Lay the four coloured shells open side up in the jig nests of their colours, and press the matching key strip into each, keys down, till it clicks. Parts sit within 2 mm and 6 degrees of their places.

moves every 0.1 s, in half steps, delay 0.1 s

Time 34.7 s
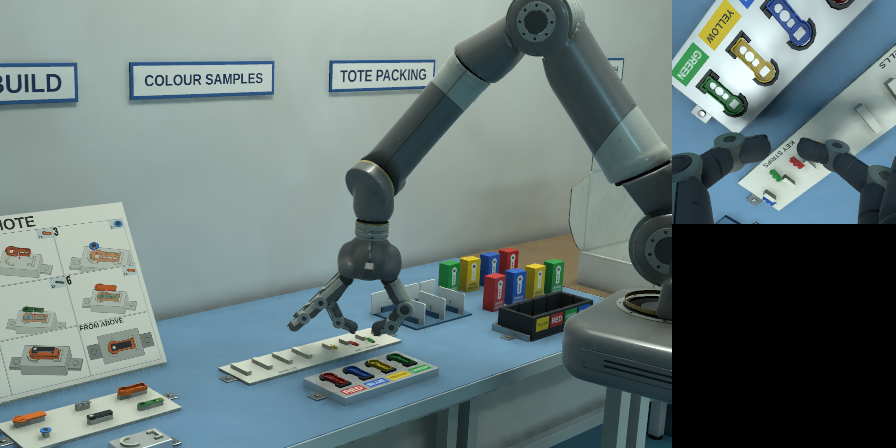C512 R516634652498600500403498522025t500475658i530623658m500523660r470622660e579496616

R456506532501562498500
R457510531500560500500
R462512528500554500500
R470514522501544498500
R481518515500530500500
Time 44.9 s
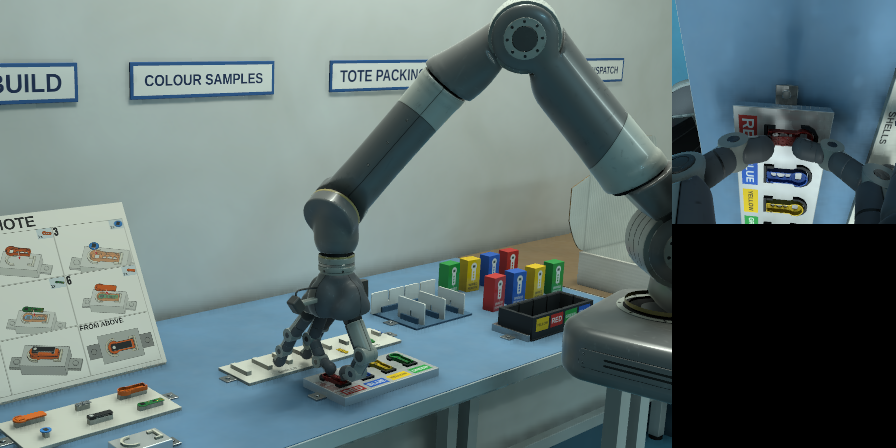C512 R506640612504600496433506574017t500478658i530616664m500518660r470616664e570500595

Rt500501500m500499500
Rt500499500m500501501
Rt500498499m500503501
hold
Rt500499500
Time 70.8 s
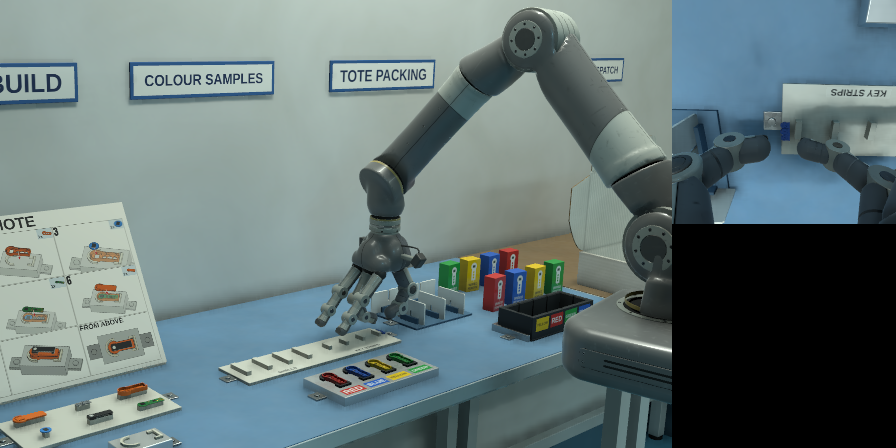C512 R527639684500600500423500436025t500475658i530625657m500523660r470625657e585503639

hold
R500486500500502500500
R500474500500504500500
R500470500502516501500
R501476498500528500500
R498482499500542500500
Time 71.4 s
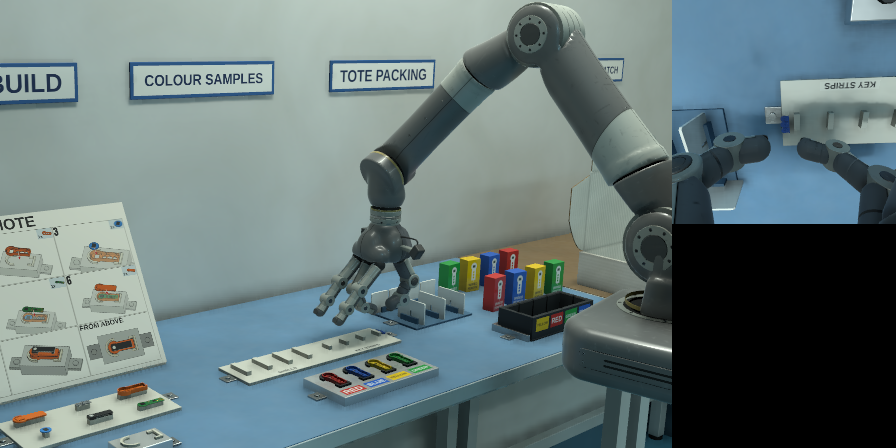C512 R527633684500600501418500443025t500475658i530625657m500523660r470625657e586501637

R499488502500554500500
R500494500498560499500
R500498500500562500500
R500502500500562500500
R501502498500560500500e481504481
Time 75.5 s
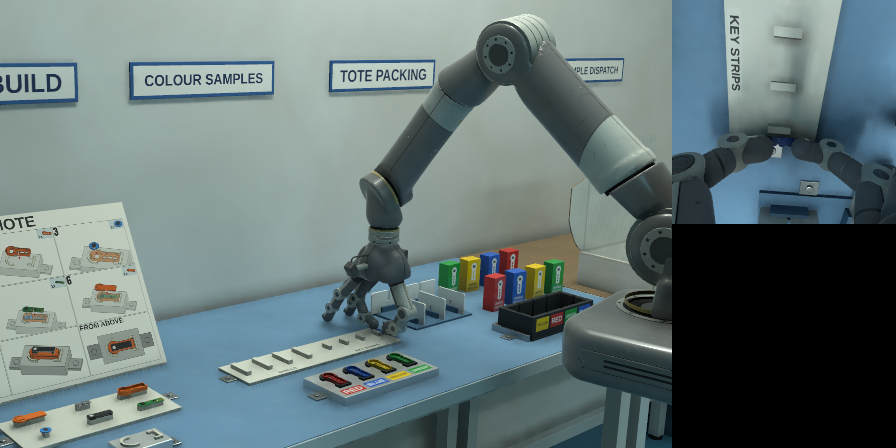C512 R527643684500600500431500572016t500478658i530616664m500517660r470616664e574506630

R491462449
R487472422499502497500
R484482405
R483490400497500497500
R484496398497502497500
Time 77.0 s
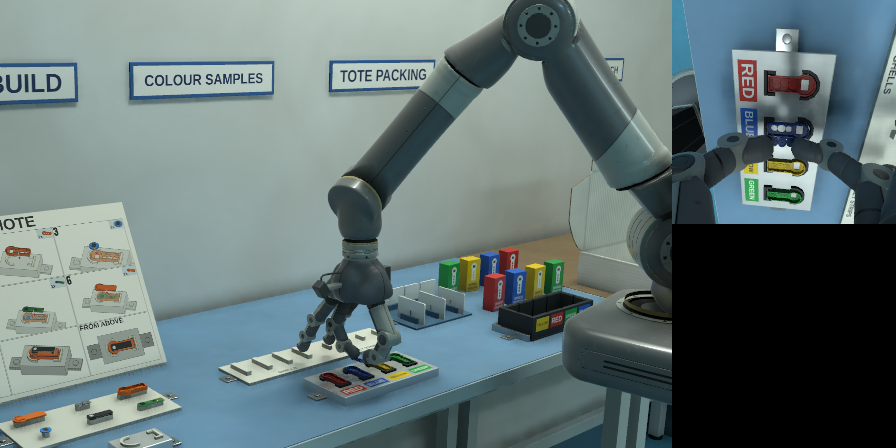C512 R516637621504600495434506575016t500478658i530615664m500517660r470616664e576496599

hold
hold
R501506503
R499514502499500497500
R500516500
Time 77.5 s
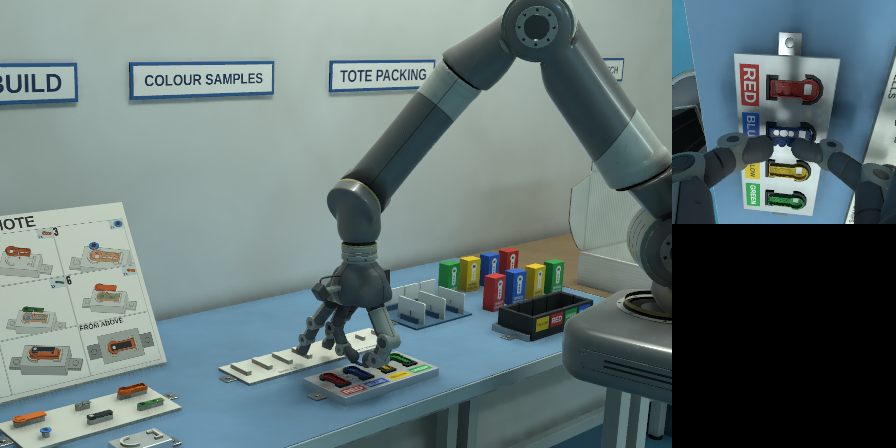C512 R516638621505600494434508574016t500478658i530615664m500517660r470616664e574497600

R500514500
R500510500
R500506500
Rt500501500m500499500
R502502501t500499500m500501500
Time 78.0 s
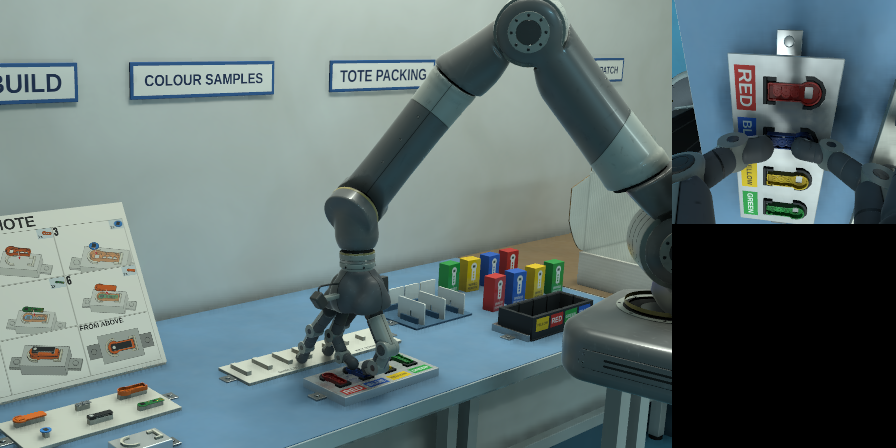C512 R515640621506600494434508575016t500478658i530615664m500517660r470616664e573498600

Rt500498500m500503500
Rt500497500
hold
hold
Rt500500499m500502501
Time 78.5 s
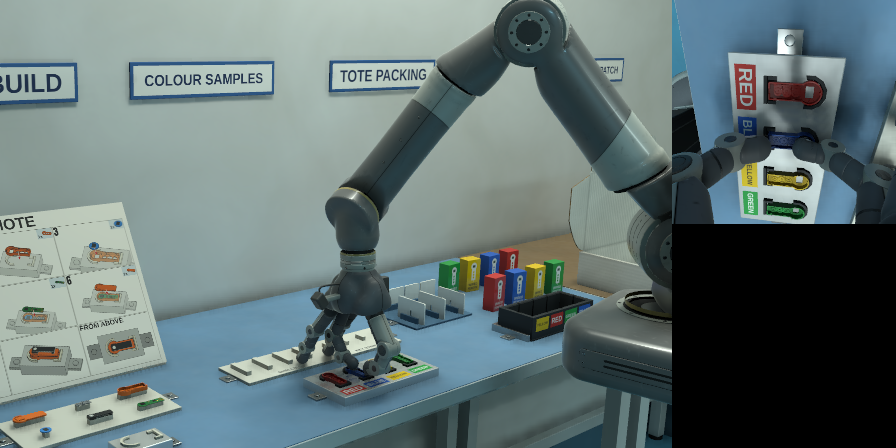C512 R516641621505600494434508574020t500475658i530615664m500518659r470616664e573498600

Rt500501500m500503501
hold
Rm500503502
Rm500503502
R500498500
R500488500m500503502
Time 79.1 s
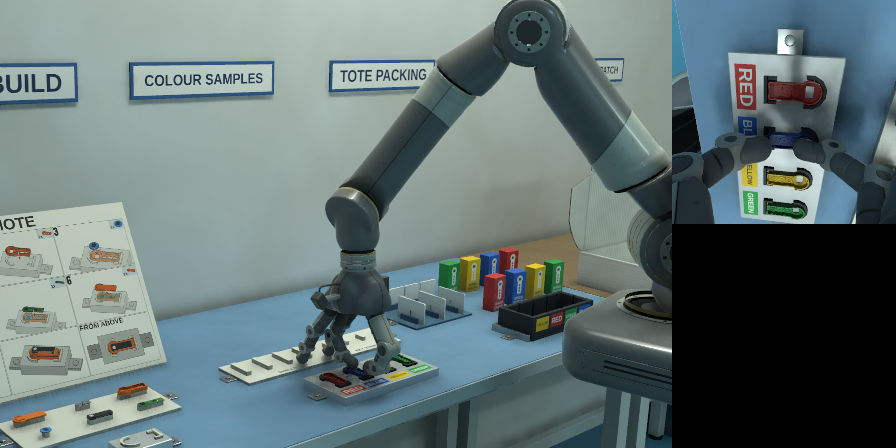C512 R516641621505600494434508574020t500476658i530615664m500519660r470616664e573498600

R498472499
R496454499498508499500i500504497m500501500r500504497
R497444497498518499500i500506495m500500499r500506495
R493450496499532497500i500507495r500507495
R490462493497546497500i500506496r500505496e510492482
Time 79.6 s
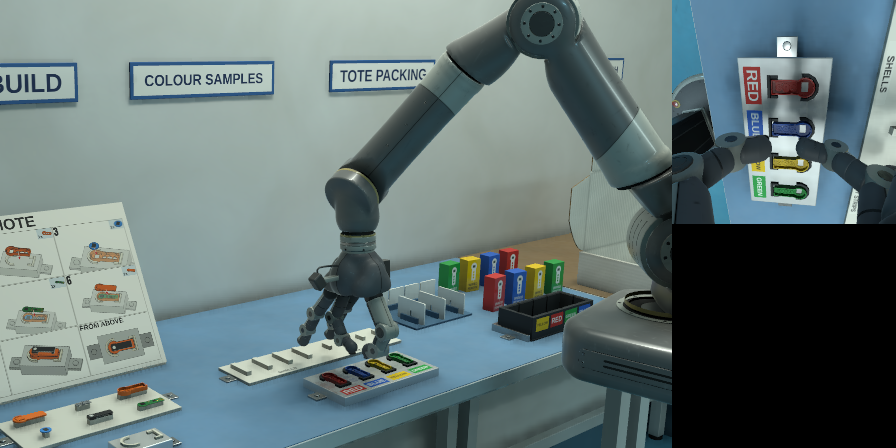C512 R515631620505600493439508579023t500476658i530618662m500522661r470618662e578494599

R487476489495556496500r500503498
R487486488494564498500i500501499r500501499
R489492488494566498500r500503497
R489494488494564498500i500502498r500502498
R487498488496564501500i500503497r500502498
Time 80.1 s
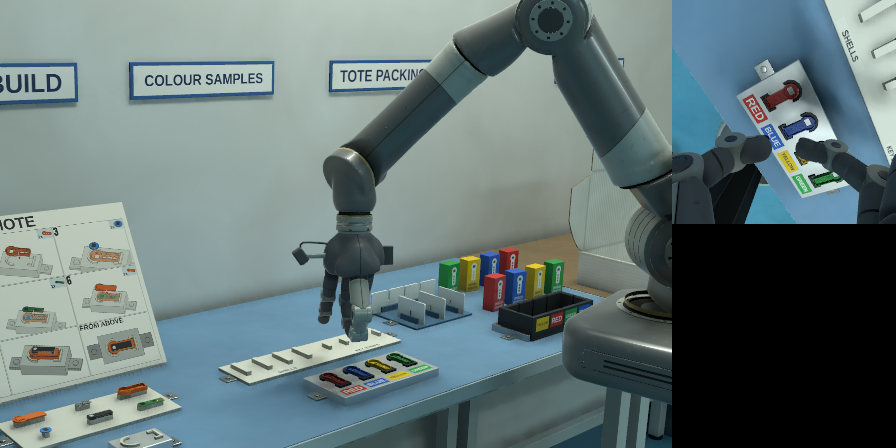C512 R512625617501599486496514599022t500476658i530622659m500522660r470623659e580493595

R487500488495564503500r500503497
R489500488495564503500
R489502488495562503500
R489504488495560503500
R490506491497554503500i500504496
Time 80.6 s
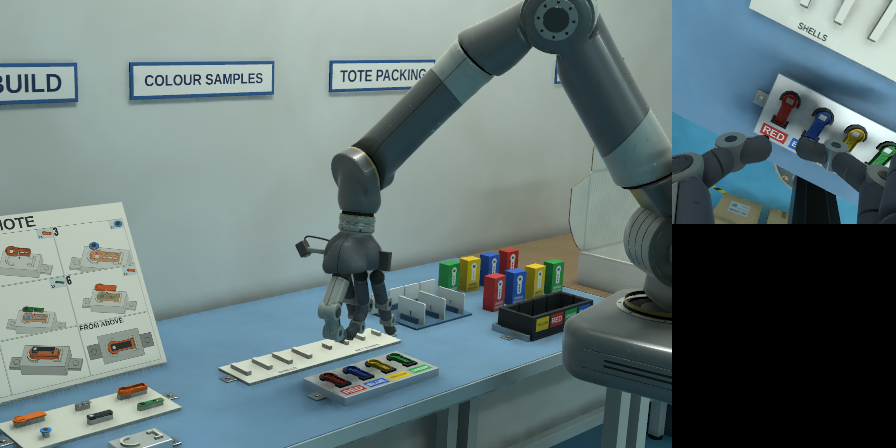C512 R508625614491598484549518585022t500476658i530622659m500522660r470622659e581492592

R494508494497538501500
R497510495499522502500
R499506497499510502500
hold
R500500500500500500500
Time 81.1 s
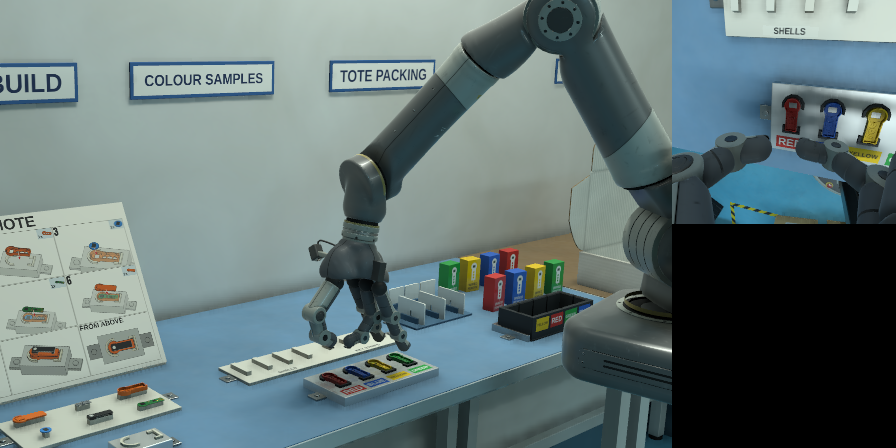C512 R506627612485598486573521565022t500476658i530622659m500522660r470622659e581492589

R500500500
Rt500501501i500503497r500503497
Rt500507505i500490508m500494503r500490508
Rt500529511i500454526m500494519r500453526
Rt500550508i500421530m500495526r500421530
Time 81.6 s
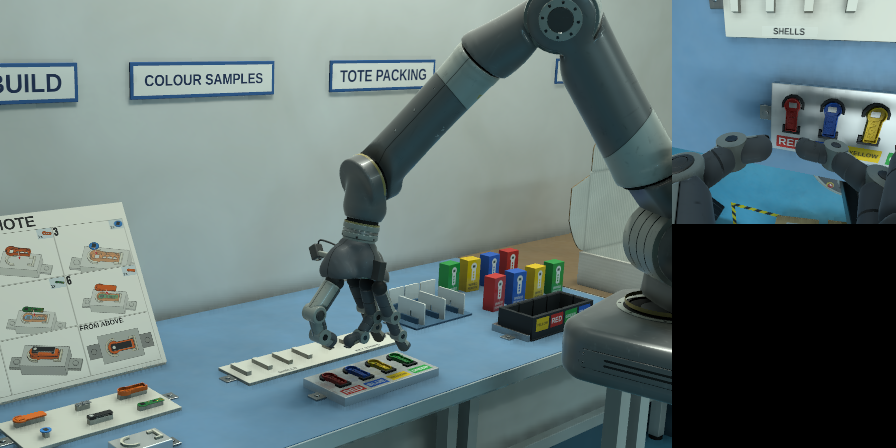C512 R506627612485598486573521565017t500479661i530616665m500520663r470616665e581492589

Rt500563495i500413520m500493522r500413520
Ri500440506m500492510r500441506
Rt500535485i500468498r500468498
Rt500521486i500495500m500487499r500495500
Rt500512491i500494497m500475495r500493497
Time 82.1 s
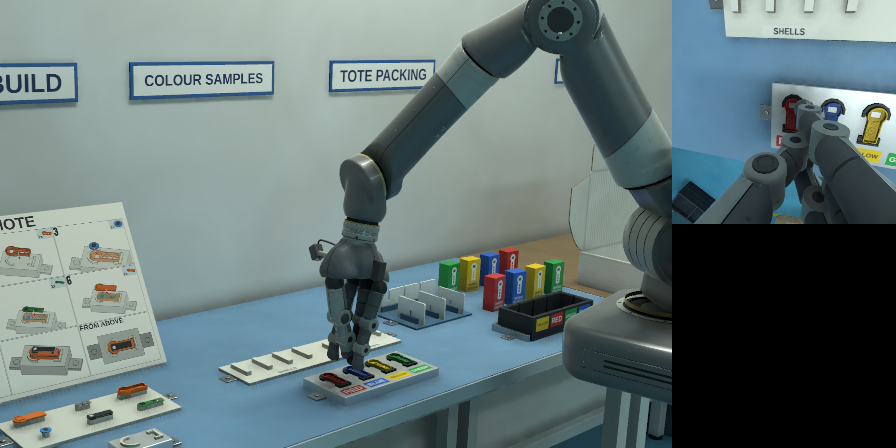C512 R506627612485598486573521565000t500523674i530516690m500539692r470517690e581492589

Rt500500496i500496484m500470481r500495484
Rt500485499i500496459m500473458r500496459
Rt500474503i500502449m500480450r500503449
Rt500477503i500507460m500482457r500508459
Rt500480506i500510481m500482466r500510481
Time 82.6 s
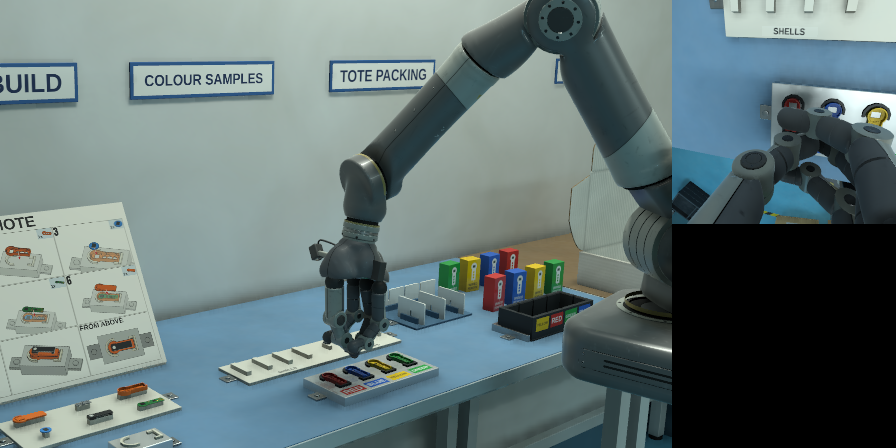C512 R506627612485598486573521565000t500522665i530504652m500538671r470504653e581492589

Rt500489502m500496487
Rt500495499i500505498m500499495r500505499
R500502500t500496501m500498495
R500516500t500498502m500498496r500501499
R500530500m500498497
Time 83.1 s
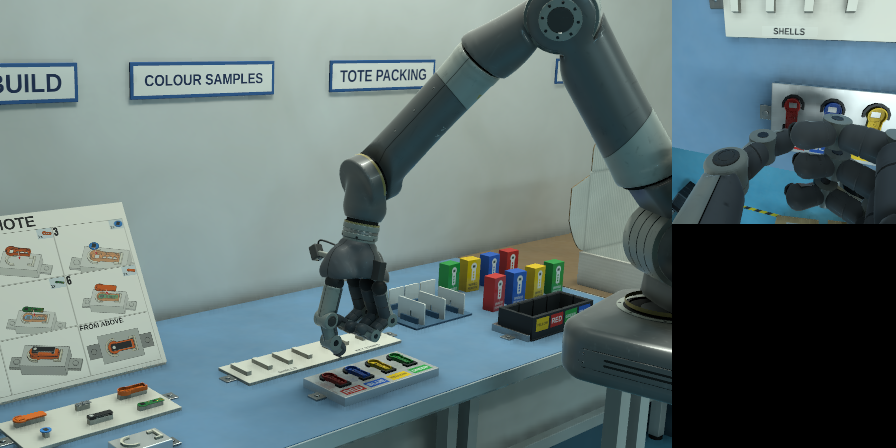C512 R506627612485598486573521565000t500499674i530514632m500517635r470514633e580492589

R500538500
R502536501t500501501m500498499
R502526501
R501514498
R500508500
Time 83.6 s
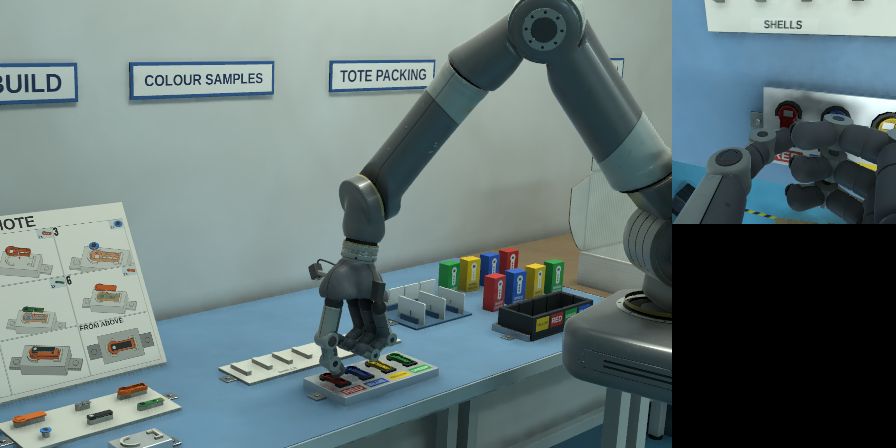C512 R506636612485598485573521565000t500499676i530514632m500515633r470514632e576495590

R502508501t500501501
hold
hold
hold
hold
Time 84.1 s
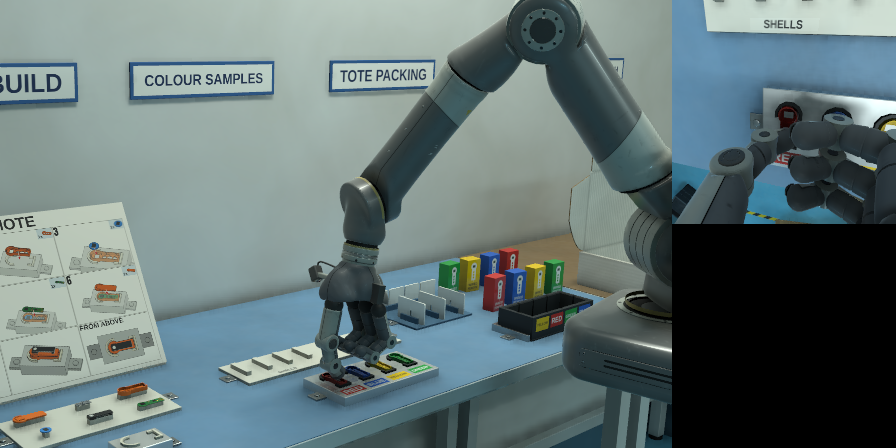C512 R506636612484598486573521565000t500501676i530514632m500515633r470514632e575495590

hold
R505490504t500499501
R513474511501502498500
R531476529500508500500
R546492542500512500500
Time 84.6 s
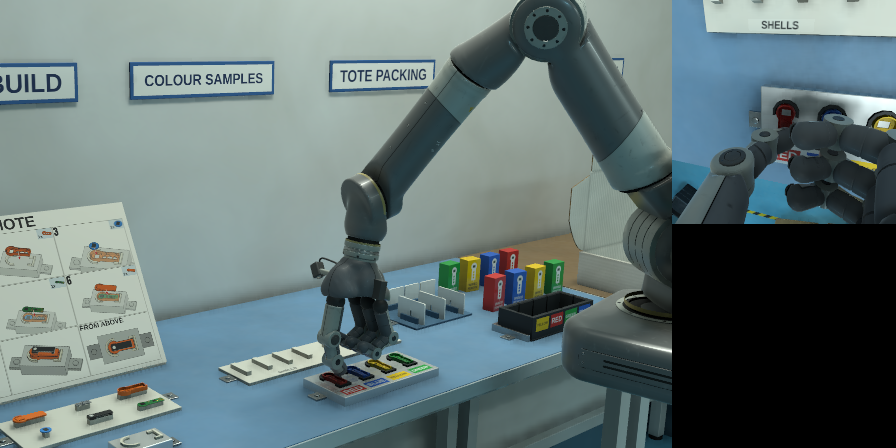C512 R508634613485598486573520565000t500500676i530514632m500515633r470514632e578494590

R541510538500510500500
R526520523500506500500
R512516510
R503508503
R500504500500492500500
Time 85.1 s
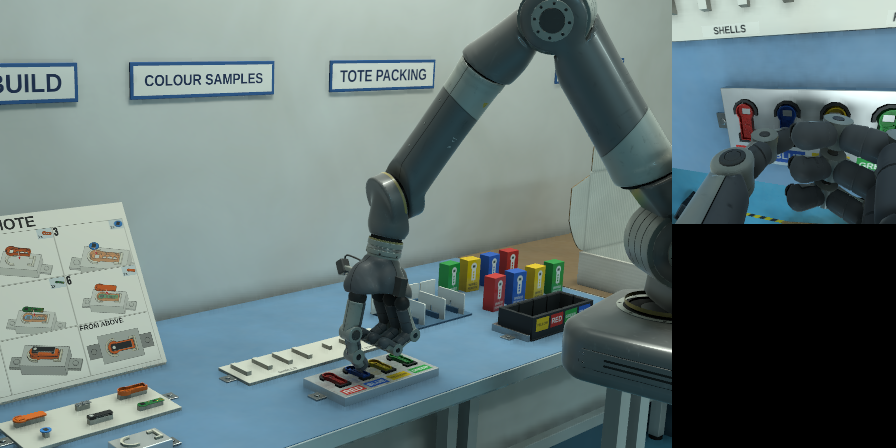C512 R516635621484598487578521559000t500500676i530514632m500515633r470514632e580492594

R500502500500486500500t500500499
R500502500500484500500
R500504500500484500500
R500506500500490500500
R500508500
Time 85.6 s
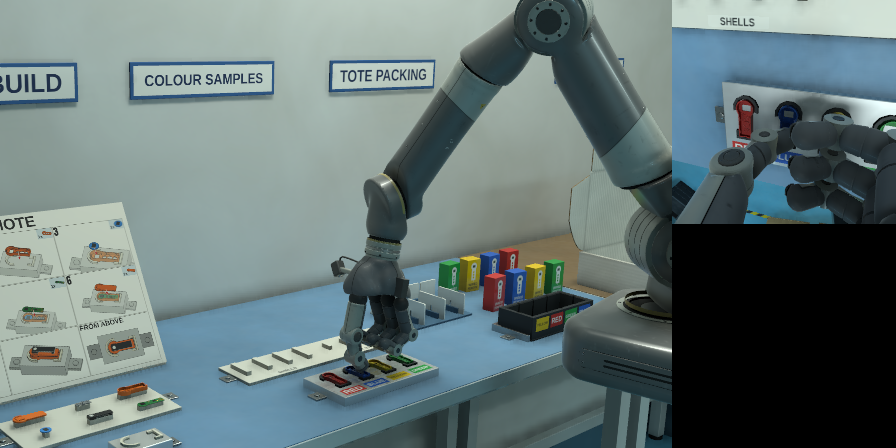C512 R516636621485598485570521568000t500500675i530514632m500515633r470514632e580493595

R500506500t500499501
hold
hold
R505488504
R513474511
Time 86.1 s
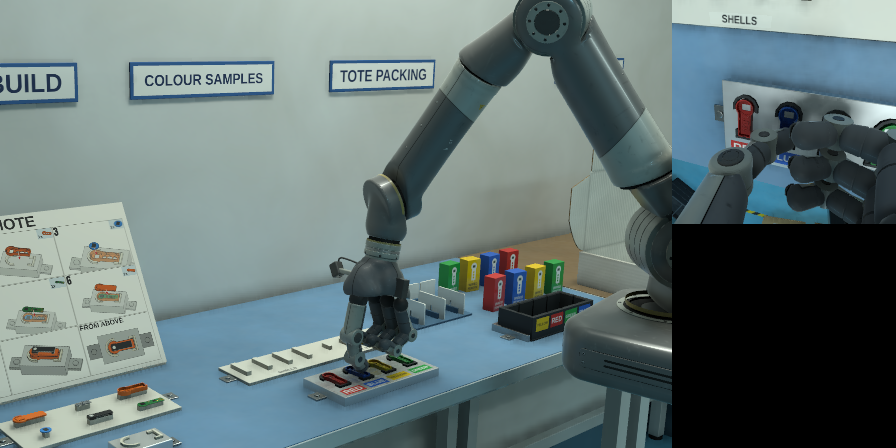C512 R516636621485598485569521569000t500500676i530514632m500515633r470514632e580492595

R531478527500504500500
R546492542500508500500t500501500
R539508537500506500500
R524520524500504500500
R512518510
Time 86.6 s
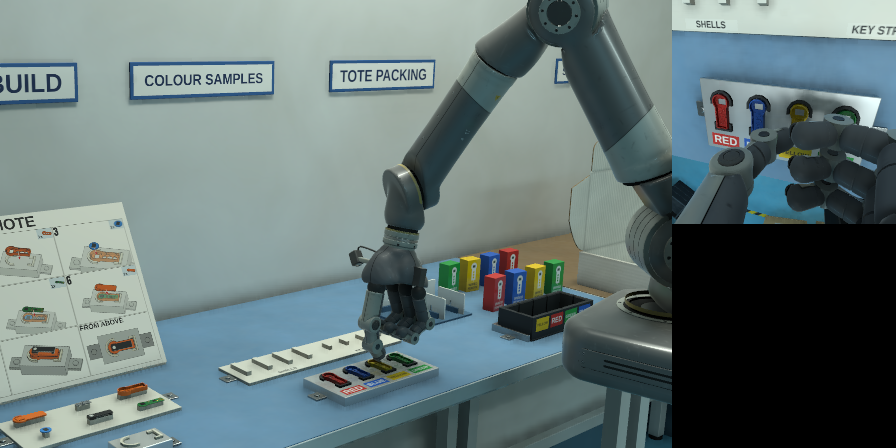C512 R525634629484598486572521566000t500500676i530514632m500515633r470514632e584490599

R503512503
R500508500
R500508500
R500508500
hold
